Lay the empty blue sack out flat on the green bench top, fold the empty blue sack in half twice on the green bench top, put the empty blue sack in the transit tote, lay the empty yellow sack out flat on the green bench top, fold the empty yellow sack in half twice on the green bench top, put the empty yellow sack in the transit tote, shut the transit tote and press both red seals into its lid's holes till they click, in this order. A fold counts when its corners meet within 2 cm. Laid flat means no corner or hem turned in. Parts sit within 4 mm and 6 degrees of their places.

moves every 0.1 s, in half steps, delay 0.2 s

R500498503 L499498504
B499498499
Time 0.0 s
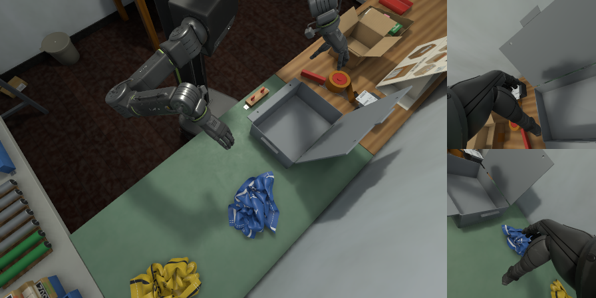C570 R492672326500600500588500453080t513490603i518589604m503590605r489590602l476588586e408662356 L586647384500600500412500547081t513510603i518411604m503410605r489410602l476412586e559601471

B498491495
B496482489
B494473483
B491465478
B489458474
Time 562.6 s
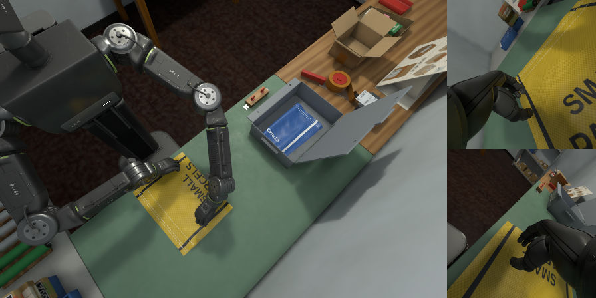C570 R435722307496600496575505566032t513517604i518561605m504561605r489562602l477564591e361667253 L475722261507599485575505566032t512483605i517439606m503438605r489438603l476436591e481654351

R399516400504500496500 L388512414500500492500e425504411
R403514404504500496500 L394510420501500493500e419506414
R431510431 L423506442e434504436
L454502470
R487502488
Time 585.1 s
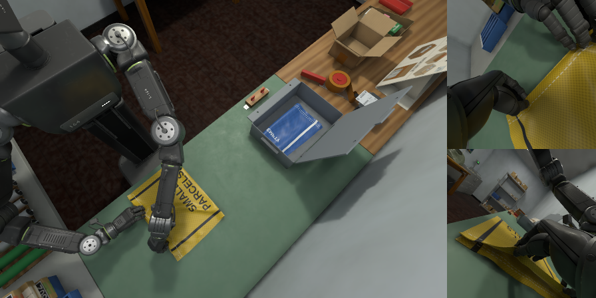C570 R409729268543582538562443554000t513534606i518544606m503543606r490538603l477540592e315673257 L436729240523597501570483569000t514466603i518453604m504454604r489456603l476455591e452655322

L497516497e467518494
hold
hold
hold
hold
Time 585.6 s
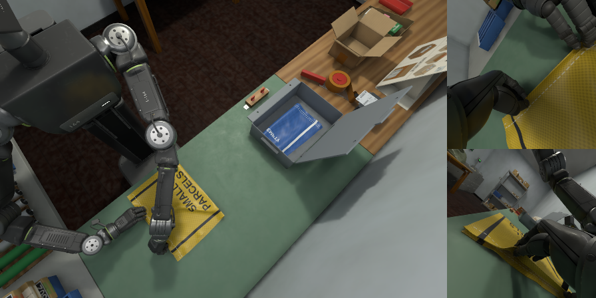C570 R409733267541584536563445555000t513534606i518544606m503543606r490538603l477540592e317674258 L435734238523597501570483569000t514466603i518453604m504454604r489456603l476455591e445659321

R501498499 L504494501496500501500
R504496496 L508492497493500504500
R507494493 L513492493489500506500
R510494493 L514492491489500506500
hold
hold
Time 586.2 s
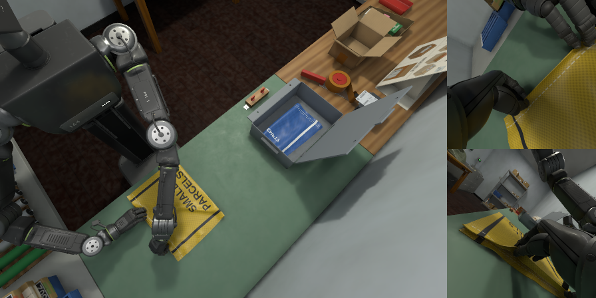C570 R410732266541584536563445555000t513534606i518544606m503543606r489539603l477540592e317674257 L436733237521598497571487569000t515465603i518453604m504454604r489456603l476455591e446659321

hold
L501498504499500501500
hold
hold
hold
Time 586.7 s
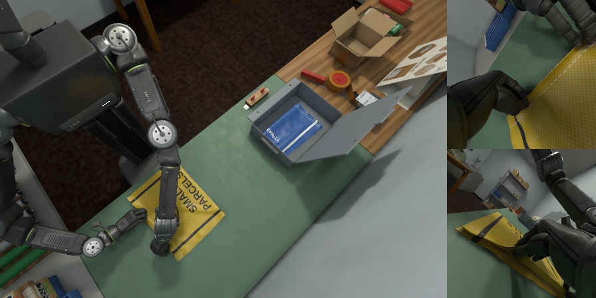C570 R410732265541584536563445555000t513534606i518544606m503543606r489539603l477540592e318674257 L437733236520598495571489570000t515465602i518453604m504454604r489456603l476455591e446660322

R500498503499500501500t501515495i499494498m500497498r500502500l499502500 L499496504t499498499i500501500m500499500r500499500l500499501
R499496501497500503500t500501499i500505500m500508500r499511501l498508501 L497496503t498508501i500493501m500492501r499490501l498492501
R499496501496500504500t500485500i499516501m500517500r498522500l498523501 Lt498518502i500485501m500483501r500480501l500485501
R499496501496500504500t501484499i499517500m500521501r500526501l499525500 L497496503t498521502i500483501m500485501r501484500l501480500
R499496501496500504500t500480498i499518499m500513499r501517499l500517499 Lt499516501m500487500r501491499
R497496500496500504500t500488498i500512498m500509498l502508499 L497496503r500493499l501492499
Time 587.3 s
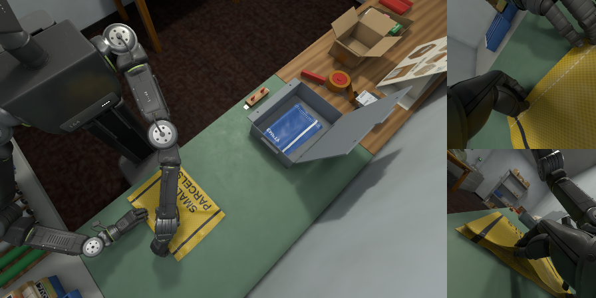C570 R410732265540584536563446556000t512533606i518545606m503546606r489544603l476545593e318674257 L437732235520598494571490570005t514468603i518450605m504450605r489451603l475451592e446660322

R490496493496500504500i500506499m500504499r501502499l502503499 L494492500499500501500l500497499
R483494486494500506500 L492486500497500503500
R476492479 L487480499496500504500
R471488475494502506500l500501500 L489474503496498504500
R471468478493512510500 L497458514493492510500
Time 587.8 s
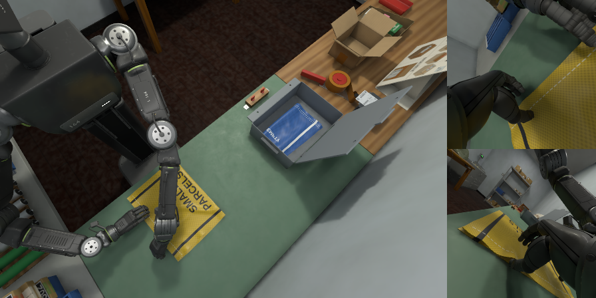C570 R409732264537587533565450557039t513513604i517566605m503565605r490566603l477567592e317672256 L436732235519598494571490570040t512487604i518435605m504434605r489434603l477433592e446660321

R477448483489526514500 L505442532489482514500
R484438490488536516500 L514438552488474519500
R494442497490542513500e452436487 L518444568486466520500e616462576
R500458503494542509500 L523460577486462517500
R506472506497544503500 L524474582488458516500
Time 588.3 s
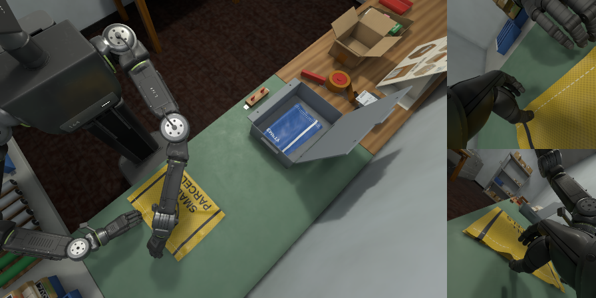C570 R404725259534591524574459553040t513513604i517566605m503566605r490566603l477568592e309665254 L436724237514599490566499575040t512487604i518435605m504434605r489433603l476432592e459656328

R510484507499544501500 L524486584488456516500
R511490508500544500500 L523490586488456513500
R511490508500540500500 L523492577489460512500
R513490515503530497500e504480490 L521494568489466509500
R512488517503526497500e488524519 L519496558490470507500
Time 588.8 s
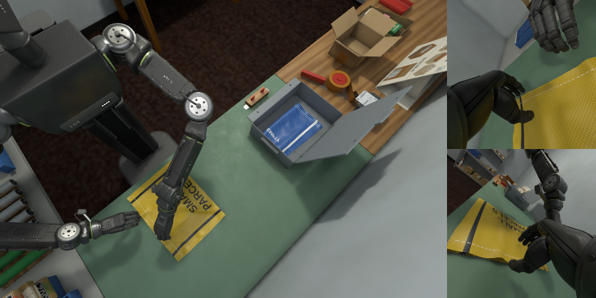C570 R405720259535593511588464529040t513513604i517566605m503566605r490566603l477568592e303656253 L441718252507598484542512590040t512487604i518435605m504434605r489433603l476432592e477653344

R510492513501528499500e473564546 L521496559490468507500
R510496507500536500500e466590567 L522496569489462509500
R510496501497544500500e470598577 L525496577487458510500
R514496503497548500500e482602585 L527498584487456510500
R517498505496552499500e493608596 L527502584487454507500
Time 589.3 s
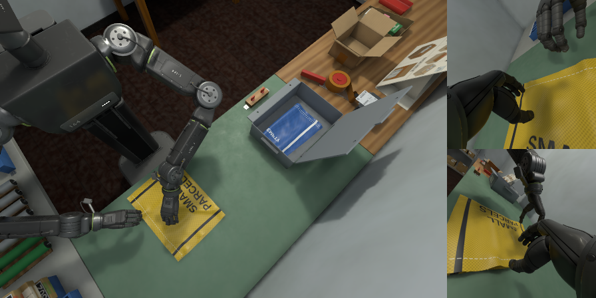C570 R407719261537593505592463510040t513513604i517566605m503566605r490566603l477568592e300661257 L445717264506597478519520596040t512487604i518435605m504434605r489433603l476432592e481662361

R520500508497552497500e505612607 L524506582486454503500
R523504511497554497500e519614618 L521510579484454502500
R526504514497552494500 L520510577483456500500
R526506517496552496500 L517512577484456499500
R529508519496552496500 L517514577484456499500
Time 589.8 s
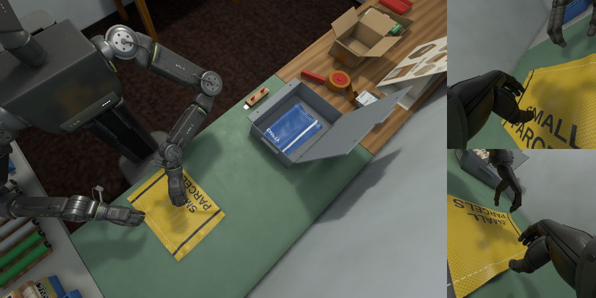C570 R411719262538592492590462481040t513513604i517566605m503566605r490566603l477568592e299681275 L450718280509595471488530595040t512487604i518435605m504434605r489433603l476432592e480672381

R529508519497552497500 L517514577484454499500
R530508521497550497500 L517514577484454499500
R524506518499540499500 L514512563487462499500
R516502512499526499500 L508508541
hold
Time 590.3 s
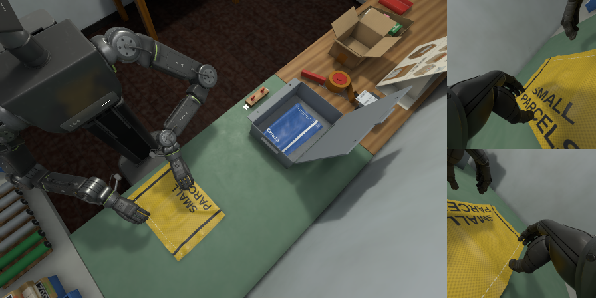C570 R416720265535591478577459452040t513513604i517566605m503566605r490566603l477568592e310699301 L454720295518592465461539583040t512487604i518435605m504434605r489433603l476432592e474679396

R503500503
hold
hold
hold
hold
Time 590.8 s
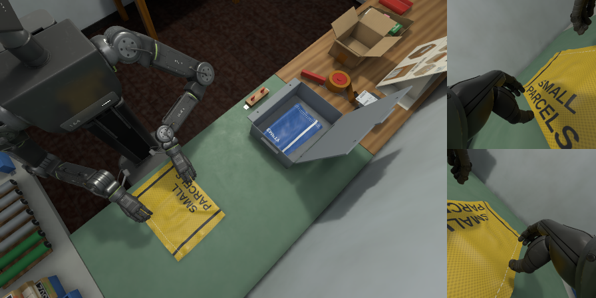C570 R418721266533591474571458443040t513513604i517566605m503566605r490566603l477568592e315702310 L456721299522591464453542577040t512487604i518435605m504434605r489433603l476432592e472681400

B495499500
B483498500
B467497500
B453495499
B445494499
B443494499
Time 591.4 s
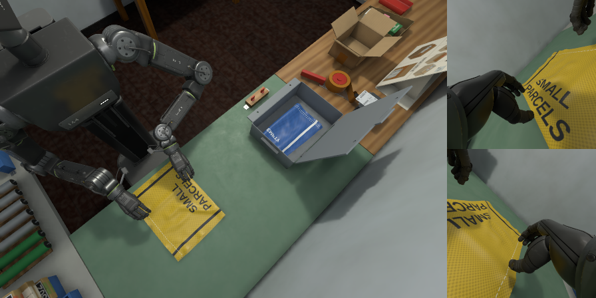C570 R415721270533591474571458443040t513513604i517566605m503566605r490566603l477568592e310702315 L452721303521591464453542577040t512487604i518435605m504434605r489433603l476432592e467681404

B449494500
B460495500
B476497500
hold
hold
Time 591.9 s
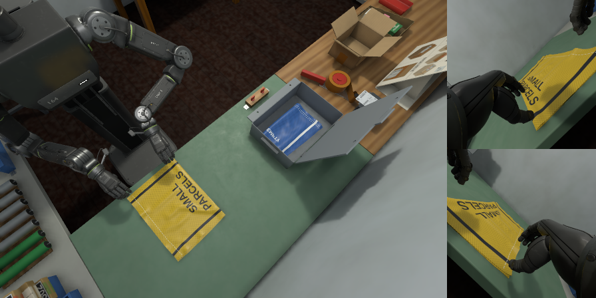C570 R393720289533590473571457444040t513513604i517566605m503566605r490566603l477568592e291702332 L431720322522590463453543577040t512487604i518435605m504434605r489433603l476432592e447681421

hold
hold
hold
hold
hold
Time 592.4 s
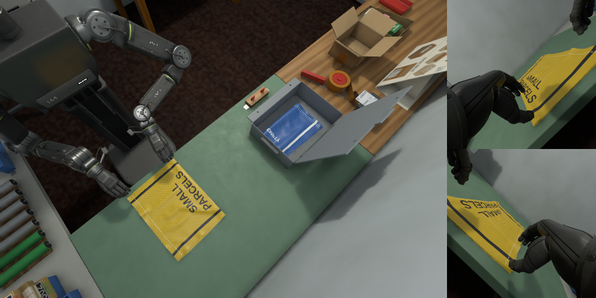C570 R393721289533591474571458443040t513513604i517566605m503566605r490566603l477568592e290702334 L430721322522591464453542577040t512487604i518435605m504434605r489433603l476432592e446681423

hold
hold
hold
hold
hold
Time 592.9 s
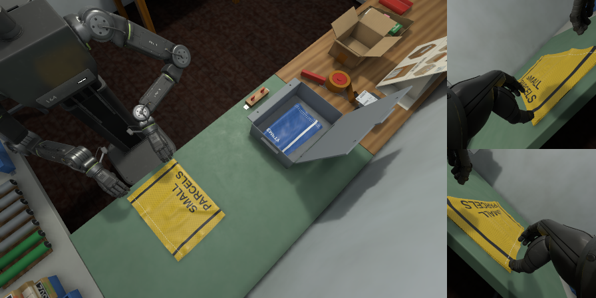C570 R393721289533591474571458443040t513513604i517566605m503566605r490566603l477568592e290702334 L430721323522591464453542577040t512487604i518435605m504434605r489433603l476432592e446681423

hold
R500506500t500498501i500502500m500502500r500502500l500502500 L500506500t500502500i500498500m500498500r500499500l500498500
R501514499501500501500t500492501i500508500m500508500r500508500l500507500 L500514500501500501500t500507500i500492500m500493500r500493500l500492500
R501520499t500487501i500513500m500513500r500513500l500510499 L500520500t500513500i500487500m500487500r500488500l501491499
R501522499501500501500t500484500i500516500m500517500r500517500l500511497 L500522500t500517500i500484500m500484500r500485499l501489497
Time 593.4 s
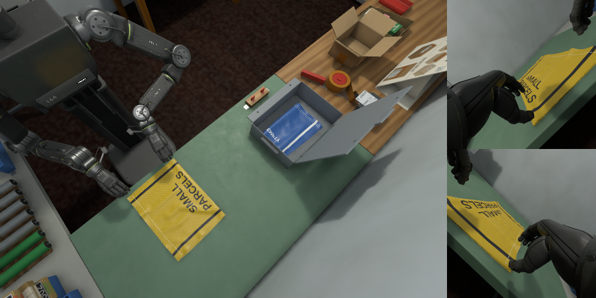C570 R393721289533591474571458443042t513512604i517567605m503567605r490567603l477569592e290702334 L430721323522591464453542577042t512488604i518434605m504433605r489433603l476431592e446681423

R500522497501500501500t500487500i500513500m500513500r500513499l500509496 L500522500503500500500t500514500i500488500m500487500r500488499l501491496
R500522497 L499522499i500492500m500492500r500491500l499491496
R501524496501500501500l499505498 L499522499503500500500
R503524497501500501500r500501500l499504498 L499522499501500501500r500498500
R503522497t500499500 L501522499503500503500
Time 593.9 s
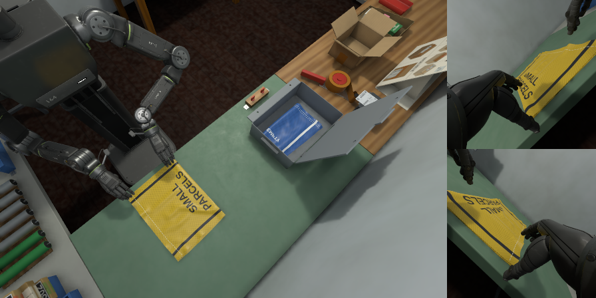C570 R393726289532591475571459443079t513494604i517586605m503585606r490585602l477582589e290702334 L430726322521591465453541578080t512507604i518414605m503415605r489415602l477417588e445682423

R501522499503500503500 L501522499
R501522499 L501522499
R501524499 L500522500501500501500
R501524499501500501500 L500524500
R500524497 L500524500503500500500
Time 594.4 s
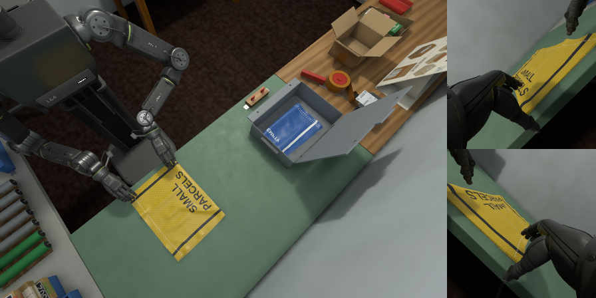C570 R394730288531592476572461442080t513493604i517586605m503585606r490586602l476585587e291703334 L430730322520592467452539579079t512507604i518416606m503414605r489414602l477416588e444683422

R500528497500500503500 L500528500
R501530499 L499530501501500501500
R500538500 L499536501e494508492
R500538500 L499538501
R499530501 L500530500
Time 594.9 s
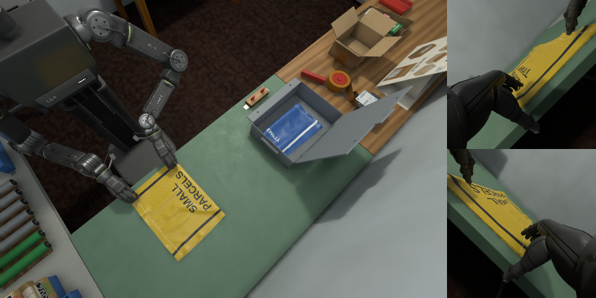C570 R394736287529593476572462442080t513493604i517586605m503585606r490586602l476586587e292703334 L431736322520593468452538579079t512507604i518416606m503414605r489414602l477416588e442685421

hold
hold
hold
hold
hold
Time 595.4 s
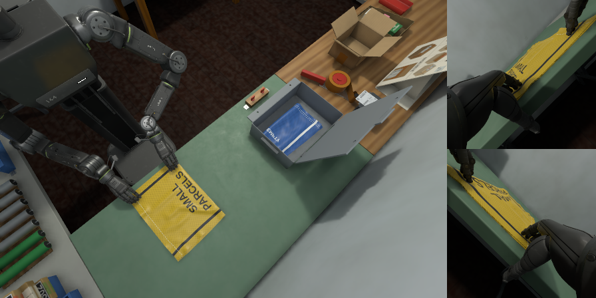C570 R394740288529593476572462442080t513493604i517586605m503586605r490586602l476586587e293703336 L431740322520592467452538579080t512507604i518414605m503414605r489414602l477416588e441686421

Ri500499500e497498489 Lm500501500
Rm501499500e489494462
Re482486432 Li500500499
Ri501499500e480480408 Li500500499
Rt500503500i501496500m500497500r500498500l500501500e481476401 L497502500t500498500i500501499m500503500r500502500l500502501
R494502503497500494500t500509500i500491500m500492500r500492500l500497502 L496504504497500497500t500492500i500506499m500508500r500508500l500507503
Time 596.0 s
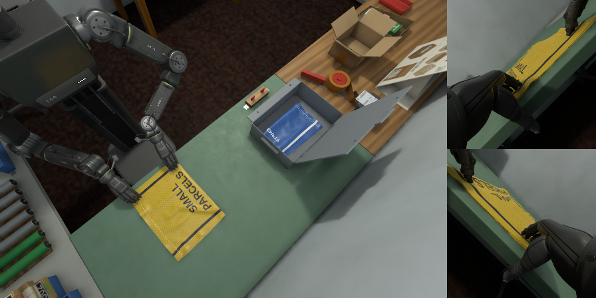C570 R394740288529592476572462442080t513493604i517586605m504586605r490586602l476586587e292703332 L431740322520592467452538579080t512507604i518414605m503414605r489414602l477416588e441686421

R490504507494500489500t500513500i500486500m500488500r500488500l501492504e481490482 L493506507490500493500t500488500i500510500m500513500r500512500l500511504
R488506513490500485500t500512500i500486500m500487500r500488500l501490504 L490508513484500490500t500489500i500510500m500513501r500512500l500511502
R485508516488498483500t500510500i500492501m500487501r500489500l500490503 L488508516483500489500t500489500i500513501m500513501r500511500l500505500
R485508516487500482500i500492501m500489501r500495500l500491501 L488510516483500489500t500495500i500512500m500500501r500505500
R486510514487500482500t500505500i499495501m500498500r500496500 L489510514483500489500i500502500m500501500r500501500l500496500
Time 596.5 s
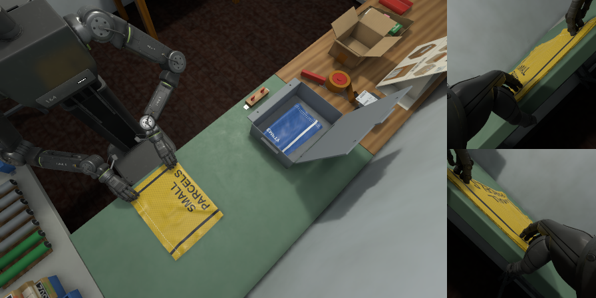C570 R393740288535589472570455444058t513506605i518576605m504578605r490574602l477577591e288700322 L430740322523589462454545576062t512495605i518421605m503421605r489426602l477429593e440687422

R486510514487500482500t500512499i499491500m500497500 L489510514481500488500t501489499i500506500m500503500l500498500
R483510514486500483500t500501500i499496500m500500499r500498500 L489508514481500488500t500498500i500501500m500505500r500504500l500502500
R483506514486500483500t500502500i500498500m500498500e502504585 L489506514481498488500i500501500m500510500
R482508516486500483500t501511498i500492500m500494500r500496500l500498500e506500581 L489506514481498488500t500493499i499508500m500504500r500502500l500501500
R482508516487502485500t500496500i500496500m500496500r500498500l500500501e501498554 L486506514480500489500t500502500i500503500m500501500r500502500l500501500
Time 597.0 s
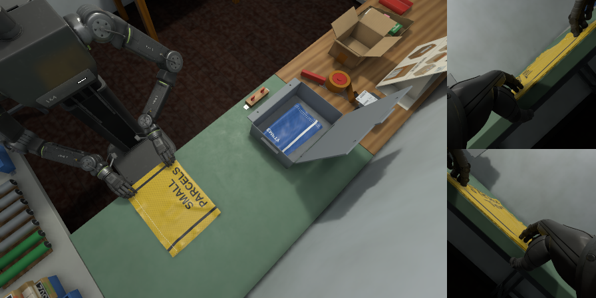C570 R391741291546581464563441449045t513516604i518572605m504574605r490570602l477570591e286701335 L428741325530581450458558570050t513486604i518424605m504424605r489429602l477429592e435689425

R483508517487502485500i500496500m500495500e493496524 L486504514480500489500i500506500r500502500
R483508517487500485500l500501500e484496488 L486504514480500489500i500506500
R485506516487500482500i499496500m499496500e480494464 L488502513481500488500t500501500i500502500
R488504513490498485500i499495500m499495500e484494465 L490502510486500492500t501487498i500506500m500503499
Re491496478 L493500507491500494500t500501500i500502500m500502500
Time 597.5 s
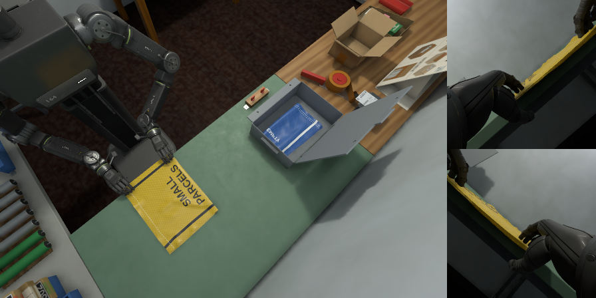C570 R389742294554572456556430455046t513512604i518571606m504571605r490569602l477570592e285701344 L426742327536571440463570561049t512488604i518428605m504425606r489431602l477431592e432691427

Ri500495499m500495499 Li500503500m500505500
L499500501m500505500
Ri500496499 Li500503500
hold
Ri500497500 Li499503500m500503500
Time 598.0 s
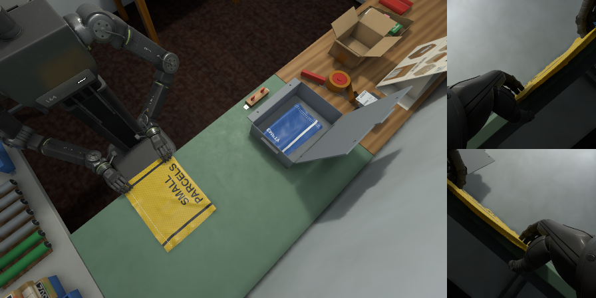C570 R388741295559567454552425458044t513511604i517568605m503568605r490568602l477570591e283700340 L425742328539567437465574557045t512488604i518430605m504430605r489431602l477431592e430692427

R499500499t500505500i500494500m500494500r500495500l500494500 Lt500495500i499505500m500505500r500505500l500505500
R500498497t500511500i500489500m500489500r500489500l500488500 L501498499t500489500i500511500m500510500r500511500l500510500
R501496496500500503500t500512500i500488500m500488500r500488500l500488500 L503496497501500501500t500488500i500512500m500512500r500512500l500512500
R501498496501500504500t500501500i500499500m500499500r500495500l500497500 L503494497t500494500i500512500m500513500r500505500l500504500
R501500496t500505499i500495499m500497499r500495500l500498500 L503496497504500501500t500497500i500498500m500499499r500506499l500504500
R503498494503502503500t500502500i500499500m500499500r500495499l500498500 L503498497i500503500m500503499r500505499
R504496493503502503500i500499500m500499500 L504498496504500501500t501494498i499506498m500504498r500505500
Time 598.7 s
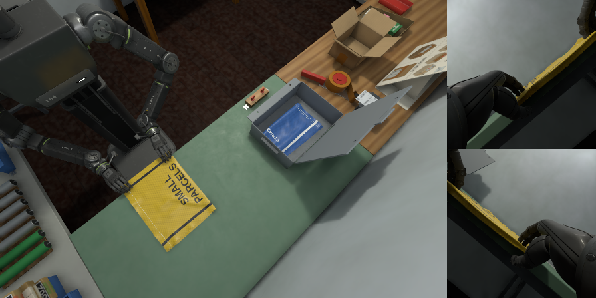C570 R388740294558567454552426459028t513521605i518562606m503562606r490560603l477559592e283700340 L426740327539567436465574557029t512478605i518437606m504437606r489440603l477442592e431692427

R503496494t500499500i500499500r500497500l500499500 L504494496503500503500t500498500i500507500m500505500
R503496494503500503500t500504499i500496499m500497499r500497500l500499500 L506494497i500506500m500505500
R501494496t500502500i500495500m500495500 L504496499503500503500i500505500m500505500
Rm500495500 L503496497t500499500i500503499m500501500r500503500l500503500
R501496499501500501500i500496500m500496500 Lt501493498i499505498m500502499r500504500l500504500
